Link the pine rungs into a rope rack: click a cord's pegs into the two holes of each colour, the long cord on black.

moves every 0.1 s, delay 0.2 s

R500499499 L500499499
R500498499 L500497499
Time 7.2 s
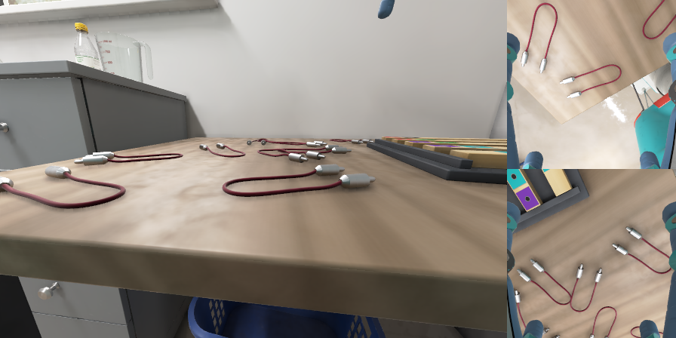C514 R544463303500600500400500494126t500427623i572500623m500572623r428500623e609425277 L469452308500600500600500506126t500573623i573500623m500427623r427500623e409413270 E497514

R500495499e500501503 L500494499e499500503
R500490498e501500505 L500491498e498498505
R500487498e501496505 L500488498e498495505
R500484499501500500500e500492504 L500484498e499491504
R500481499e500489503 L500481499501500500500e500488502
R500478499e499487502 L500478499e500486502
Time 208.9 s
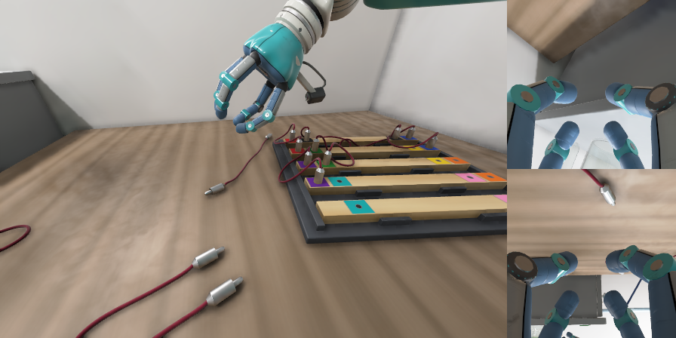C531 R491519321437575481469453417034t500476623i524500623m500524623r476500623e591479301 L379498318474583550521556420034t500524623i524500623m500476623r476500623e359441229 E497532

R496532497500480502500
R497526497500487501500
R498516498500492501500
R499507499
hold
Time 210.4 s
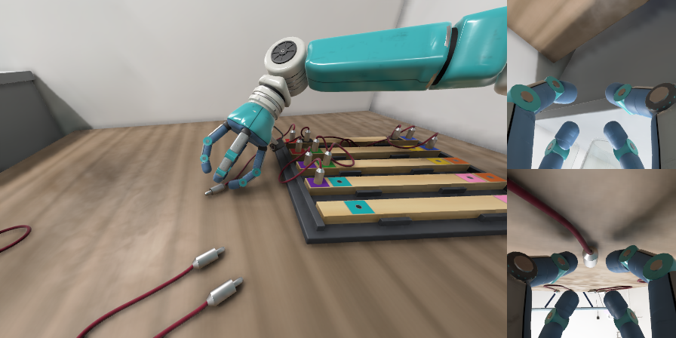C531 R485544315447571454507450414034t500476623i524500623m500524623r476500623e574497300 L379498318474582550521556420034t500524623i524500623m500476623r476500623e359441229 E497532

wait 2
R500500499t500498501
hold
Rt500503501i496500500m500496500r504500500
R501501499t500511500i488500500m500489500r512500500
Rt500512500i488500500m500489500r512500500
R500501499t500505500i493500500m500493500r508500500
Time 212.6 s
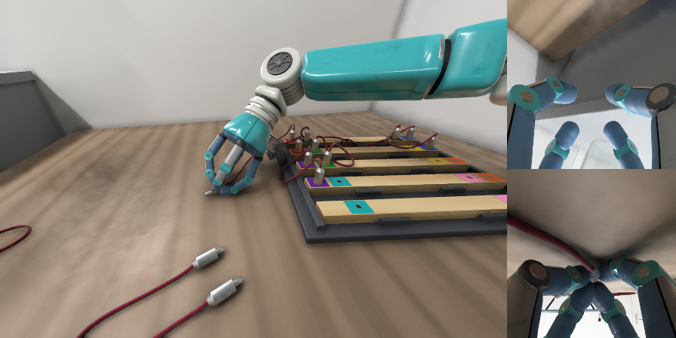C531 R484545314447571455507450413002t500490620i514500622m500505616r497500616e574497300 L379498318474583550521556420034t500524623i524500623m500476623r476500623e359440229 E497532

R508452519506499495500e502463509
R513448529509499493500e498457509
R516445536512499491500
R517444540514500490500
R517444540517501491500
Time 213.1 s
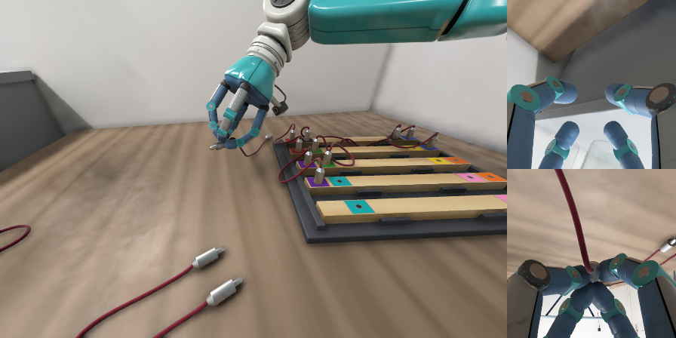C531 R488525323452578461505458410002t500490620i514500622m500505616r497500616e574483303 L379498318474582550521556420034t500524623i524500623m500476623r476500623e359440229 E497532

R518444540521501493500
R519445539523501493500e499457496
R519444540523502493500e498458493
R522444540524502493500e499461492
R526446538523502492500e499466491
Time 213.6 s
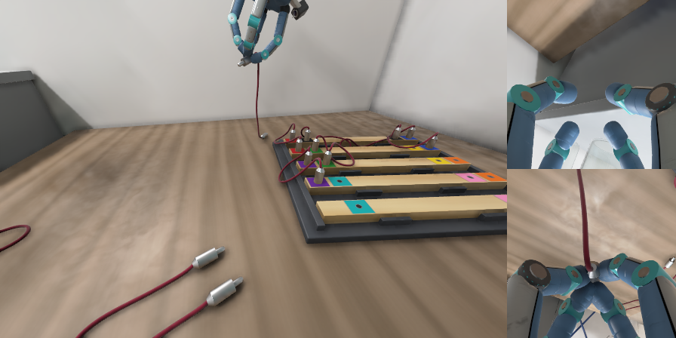C531 R498495345465593491499490400002t500490620i514500622m500505616r497500616e571458304 L379498318474582550521556420034t500524623i524500623m500476623r476500623e359440229 E497532

R531446537520502491500e494469491
R534450534516501489500e488473491
R535462525512500490500e495480493
R536475514509501492500
R540487505506501494500
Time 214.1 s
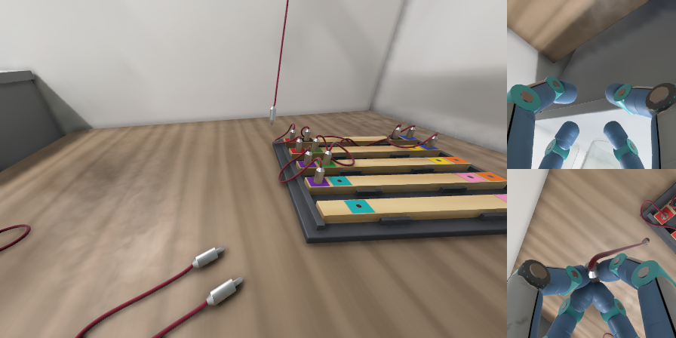C531 R515464369482593531499531405002t500490620i514500622m500505616r497500616e567438298 L379498318474582550521556420034t500524623i524500623m500476623r476500623e359440229 E497532

R542495498504500495500
R546498494500501494500
R550499493497501492500
R553499494495501491500e523495493
R555499494495501490500
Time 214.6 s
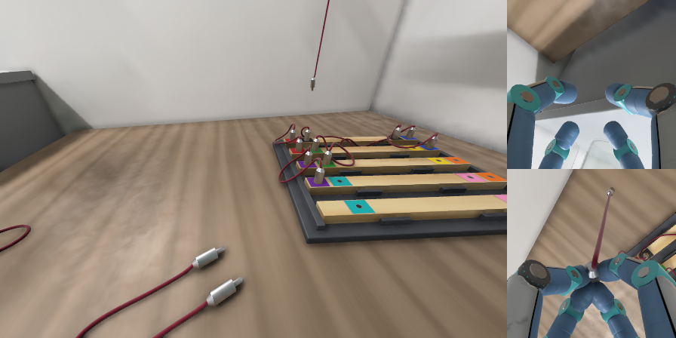C531 R536459370493592538501538408002t500490620i514500622m500505616r497500616e581436297 L379498318474583550521556420034t500524623i524500623m500476623r476500623e359440229 E497532

R556497493495501490500
R556499493495500491500
R556499493499500492500
R557498492503500494500
R557498492505500495500e539501478
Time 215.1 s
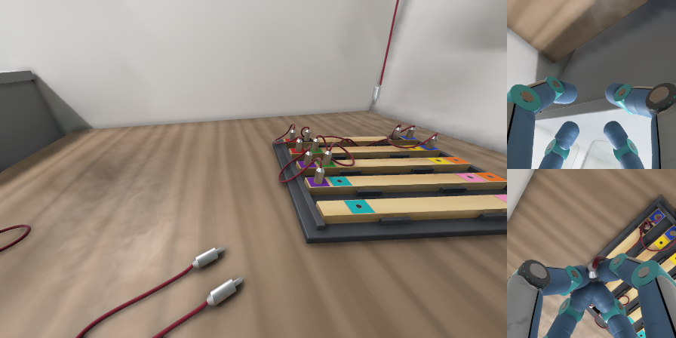C531 R570460367511595529507529404002t500490620i514500622m500505616r497500616e598436291 L379498318474583550521556420034t500524623i524500623m500476623r476500623e359440229 E497532

R557499492506500495500e537501477
R555498493506499495500e533503477
R556498493505499495500
R552499493504500495500
R548499493504500495500
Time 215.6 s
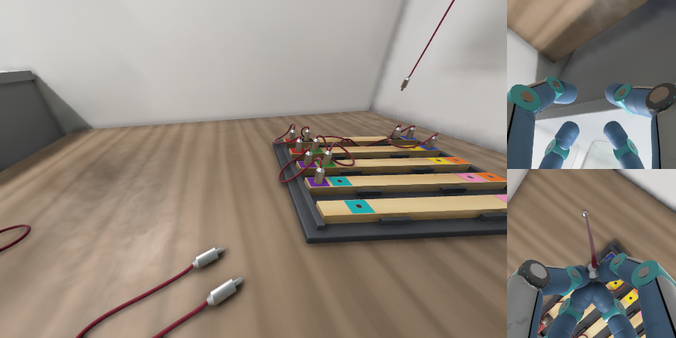C531 R598460364519591537510536407002t500490620i514500622m500505616r497500616e614436281 L379498318474583550521555420034t500524623i524500623m500476623r476500623e359440229 E497532

R541500495504500496500
R537503495504500496500
R532515496500501494500
R526528497496501492500
R520539498494502492500e505509499
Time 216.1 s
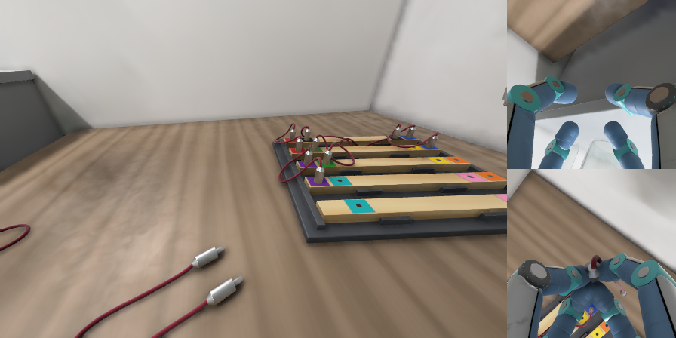C531 R625461361528585544514542410002t500490620i514500622m500505616r497500616e626441271 L379498318474582550521556420034t500524623i524500623m500476623r476500623e359440229 E497532

R515545497494502492500
R508545495494502492500
R501541491493503493500
R489531481493503493500
R478521469492502493500
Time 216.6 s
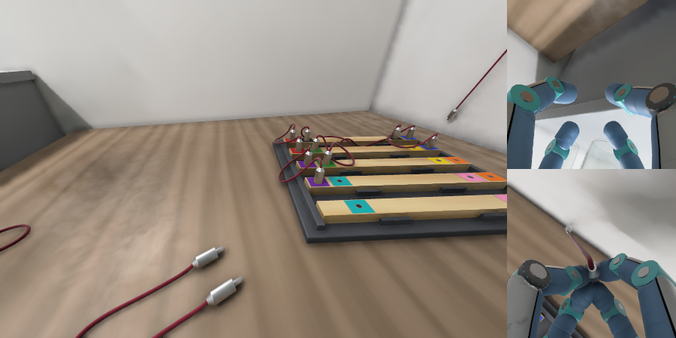C531 R634482359541585535516531406002t500490620i514500622m500505616r497500616e628446271 L379498318474582550521556420034t500524623i524500623m500476623r476500623e359441229 E497532

R473513461492502493500
R471510458492503494500
R469509458492503494500
R469510458493502495500e499497500
R468512458495501500500e500495497
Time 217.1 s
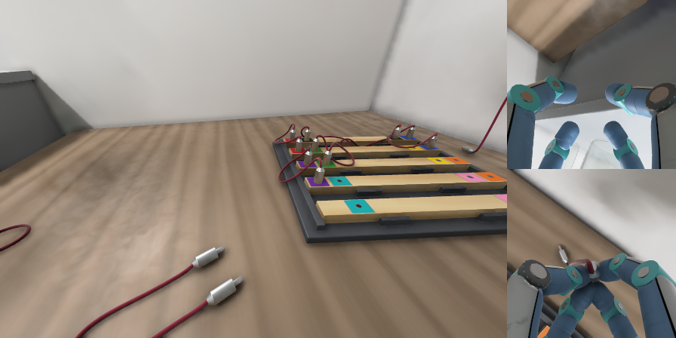C531 R623494343553582520514515402002t500490620i514500622m500505616r497500616e630447269 L379498318474582550521556420034t500524623i524500623m500476623r476500623e359440229 E497532

R468514460497501505500e503498494
R467521470501499510500
R466528481506497512500
R464535488512496511500
R462540493518495508500
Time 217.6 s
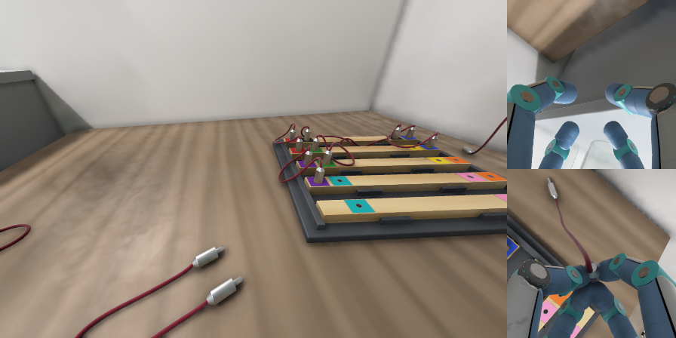C531 R603504321549586517514511402002t500490620i514500622m500505616r497500616e632447267 L379498318474583550521556420034t500524623i524500623m500476623r476500623e359440229 E497532

R463540495523494503500
R467536495524495499500
R475526496521496497500
R485515497517498495500
R493506498510499497500
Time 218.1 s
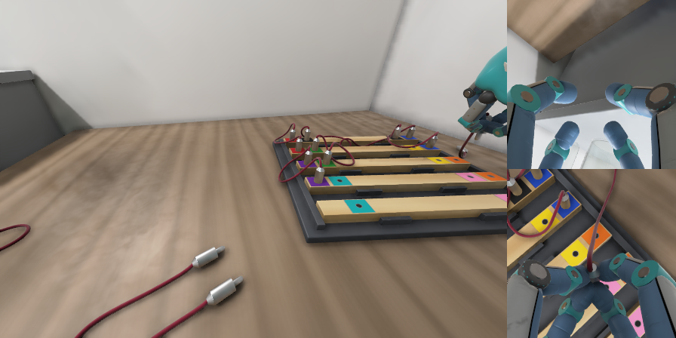C531 R585523319540578548521543412002t500490620i514500622m500505616r497500616e629457274 L379498318474582550521556420034t500524623i524500623m500476623r476500623e359440229 E497532

hold
hold
hold
hold
hold
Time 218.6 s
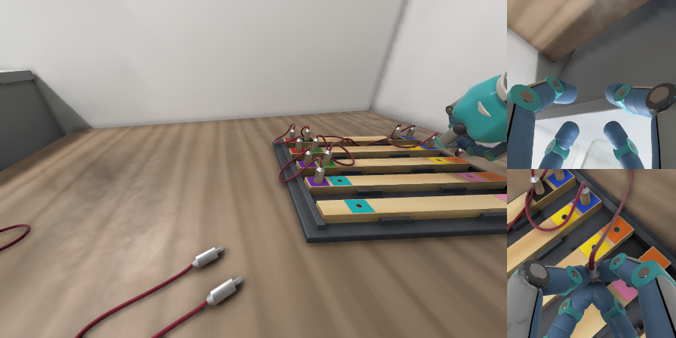C531 R581528319541568561525556421002t500490620i514500622m500505616r497500616e626463280 L379498318474582550521556420034t500524623i524500623m500476623r476500623e359440229 E497532

hold
R508503510500500499500
R515508520
R516511520501500499500
R512512516
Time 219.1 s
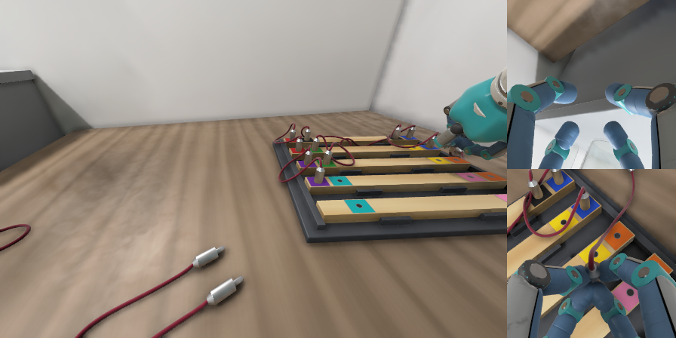C531 R584529322542567561525555421002t500490620i514500622m500505616r497500616e626463280 L379498318474582550521556420034t500524623i524500623m500476623r476500623e359440229 E497532

R506510509
R502508502
R500507499
R500507499
R500506499
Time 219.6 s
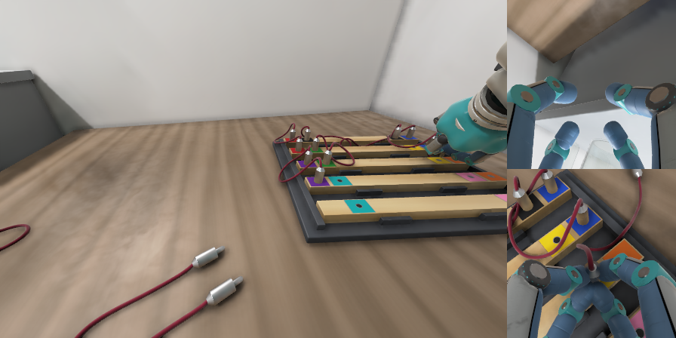C531 R588535328543567561526556421002t500490620i514500622m500505616r497500616e627466278 L379498318474582550521556420034t500524623i524500623m500476623r476500623e359440229 E497532

R500504499
R500503499
hold
hold
hold
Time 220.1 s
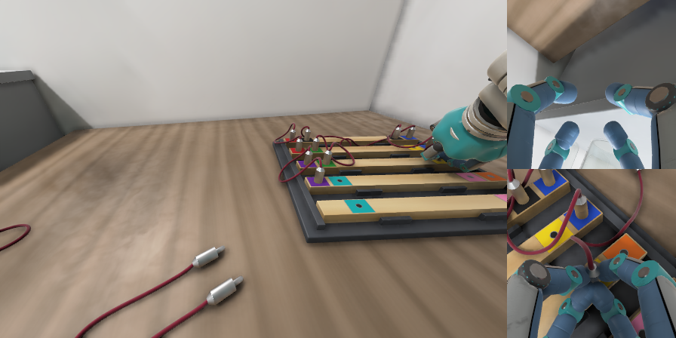C531 R588538328543566562526556421002t500490620i514500622m500505616r497500616e627468279 L379498318474582550521556420034t500524623i524500623m500476623r476500623e359440229 E497532

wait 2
R500503499
R500506499
R500509499
R500510499
R501509499
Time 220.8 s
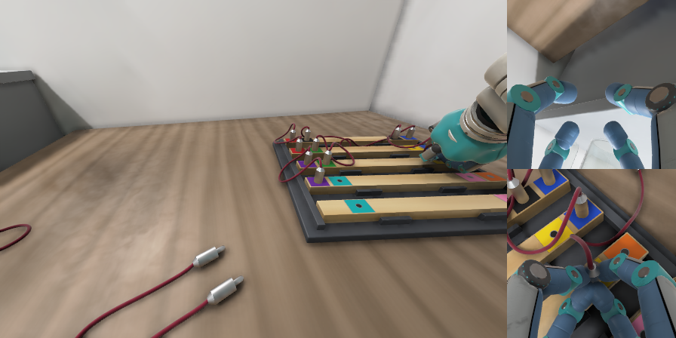C531 R588538328543566562526557422002t500490620i514500622m500505616r497500616e627469280 L379498318474582550521556420034t500524623i524500623m500476623r476500623e359441229 E497532

R501508499
R501508499
R501507499
R501503499
R501499499
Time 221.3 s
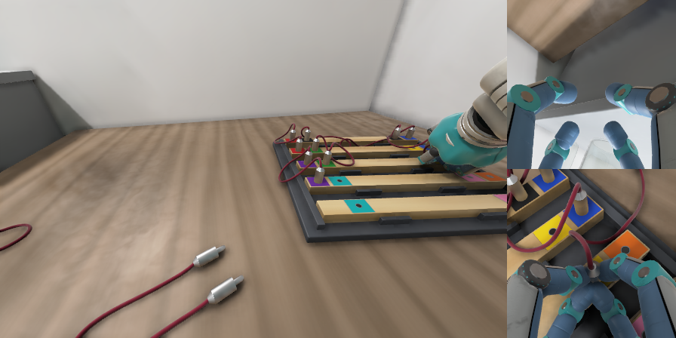C531 R588539328543565562526557422002t500490620i514500622m500505616r497500616e627470280 L379498318474582550521556420034t500524623i524500623m500476623r476500623e359441229 E497532

R501498499
hold
hold
R500498500500501500500t500517488i472500480m500481485r518500485
R500497500t500501500i499500500m500499500r501500500
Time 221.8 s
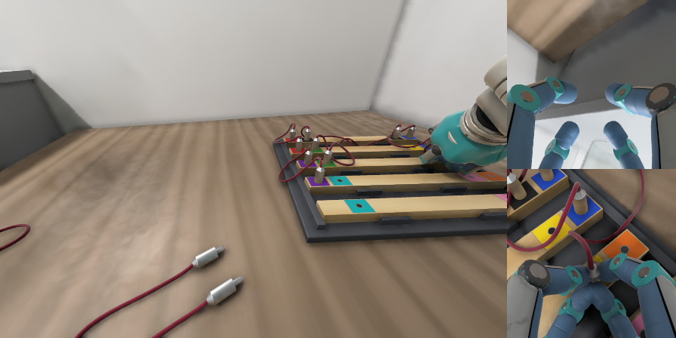C531 R588539328543566561526556421002t500490620i514500622m500505616r497500616e627469279 L379498318474582550521556420034t500524623i524500623m500476623r476500623e359440229 E497532

R500496500t500498500i501500500m500501500r499500500
R501496500t500497500i501500500m500501500r498500500
R501496500t500497499i502500499m500502499r498500499
R501495499t500493500i505500499m500506501r492500501
R499494497t500490502i506500500m500510503r488500504
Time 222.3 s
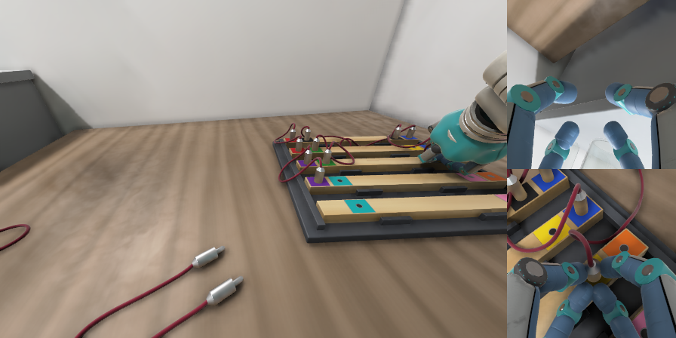C531 R588538328543567561525556421009t500486620i518500623m500509618r493500617e627469279 L379498318474582550521556420034t500524623i524500623m500476623r476500623e359440229 E497532

R496493494499500500500t500491503i506500501m500511505r487500505
R492488490496501498500t500496502i503500501m500509504r490500504e493491507
R489483487492503497500m500506502e490489510
R490474487490505502500m500504501r496500501e497483501
R494466488489507508500r498500501e503476492
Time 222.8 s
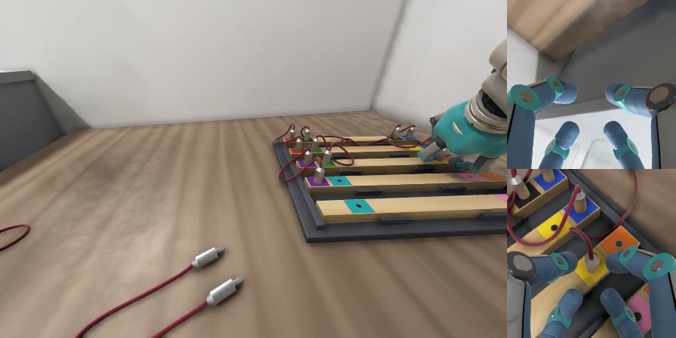C531 R586534324545568558525552419031t500476623i524500623m500521622r479500622e626467280 L379498318474582550521556420034t500524623i524500623m500476623r476500623e359441229 E497532

R500467492491512513500r498500501
R506474496495519517500
R513484501502528522500
R519493503508535524500
R521496505511539517500
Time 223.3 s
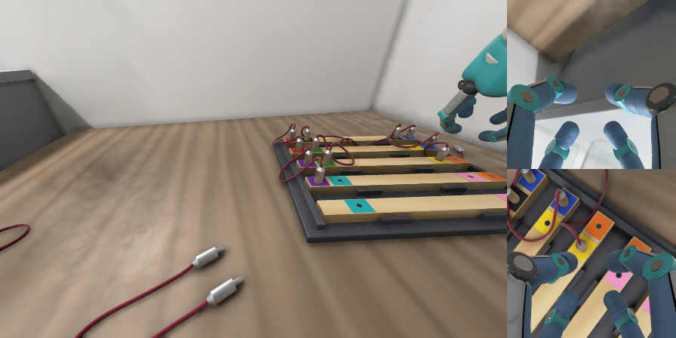C531 R585520320538585537493542410034t500476623i524500623m500523623r476500623e628456276 L379497318474583550521556420034t500524623i524500623m500476623r476500623e359440229 E497532

R521496506512542507500
R520497506513543502500
R520497506515543500500e495503509 L500499500
R521497505517543499500e495503509
R521497505520541499500e497504506
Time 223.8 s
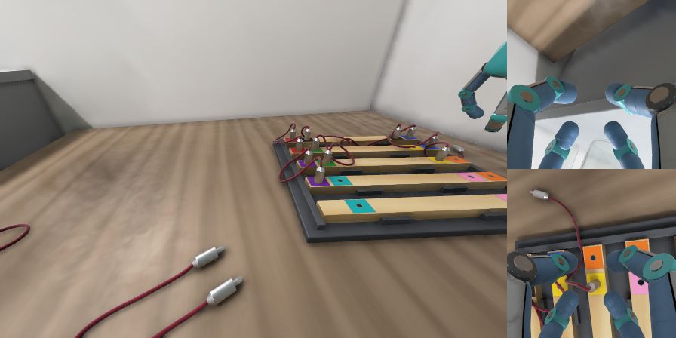C531 R596518323544586527428552454034t500476623i524500623m500523623r476500623e633456270 L379498318474583550521556420034t500524623i524500623m500476623r476500623e359440229 E497532

R521497505528538503500
R521497504536534508500
R522496503538532514500
R521497503537531520500
R520502504537528525500
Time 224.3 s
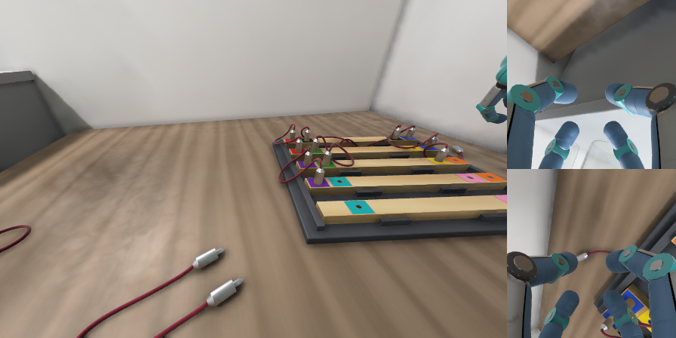C531 R609517326556576533420538547034t500476623i524500623m500523623r476500623e635458266 L379498318474582550521556420034t500524623i524500623m500476623r476500623e359440229 E497532

R518508504537524528500
R513516504529520529500
R509521504520515528500
R506520504515509521500
R503515502512505513500
